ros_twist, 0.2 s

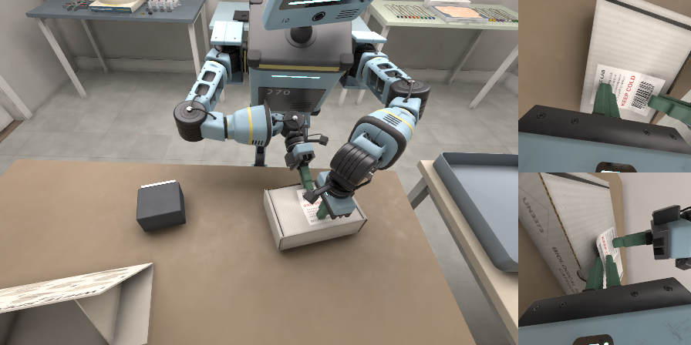R 558 28 96, 87 24 -42, 41 11 91, 7. L 645 55 92, -1 -9 -100, -96 -27 3, 0. Base. Camera 999 -125 667, -65 1 -76, -2 100 3

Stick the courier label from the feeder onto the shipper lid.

right_twist: {linear: {x: -0.013, y: -0.005, z: 0.020}, angular: {x: 0.00, y: 0.00, z: 0.00}}
right_gripper: {position: 0.013}
left_twist: {linear: {x: 0.000, y: 0.000, z: -0.005}, angular: {x: 0.00, y: 0.00, z: 0.00}}
left_gripper: {position: 0.000}
cmd_vel: {linear: {x: 0.000, y: 0.000}, angular: {z: 0.00}}
